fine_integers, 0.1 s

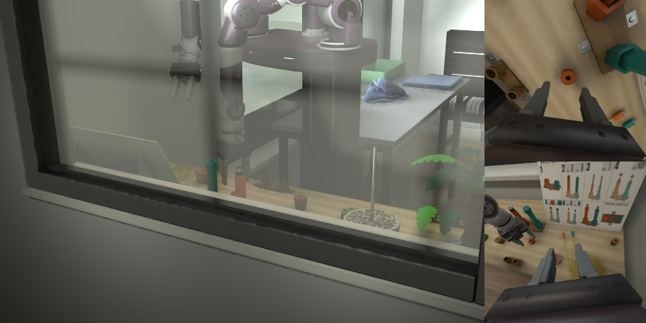R 330 -241 270, 61 42 -67, 56 -83 -1, 38. L 357 30 64, -1 0 -100, 89 -45 -1, 58. Base. Camera 1567 1337 766, -65 -68 -34, -72 70 -3
33029,-24113,26980,-25504,-7799,-11250,3779,35700,3029,6406,-26654,-16494,182,5794,0,0,0

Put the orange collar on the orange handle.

33002,-24098,26989,-25504,-7798,-11250,3779,36150,3505,5171,-26681,-16516,19,5794,0,-1,-3
